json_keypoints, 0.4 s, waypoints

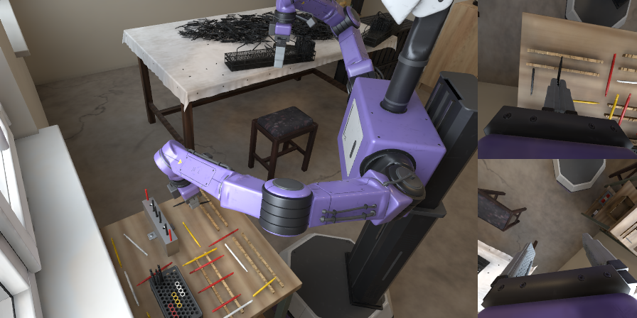R 369 -281 335, 0 0 -100, 0 100 0, 94. L 561 178 55, -15 -19 -97, -65 76 -4, 4. Camera 358 795 789, 9 -75 -65, -99 -16 4
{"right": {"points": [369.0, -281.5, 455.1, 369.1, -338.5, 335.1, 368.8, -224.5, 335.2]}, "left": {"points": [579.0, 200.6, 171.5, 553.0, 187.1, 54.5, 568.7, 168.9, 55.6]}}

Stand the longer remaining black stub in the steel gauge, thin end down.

{"right": {"points": [368.8, -281.1, 455.2, 369.1, -338.0, 335.2, 368.7, -224.0, 335.3]}, "left": {"points": [554.0, 166.8, 207.7, 607.4, 202.3, 105.8, 618.0, 185.4, 107.4]}}
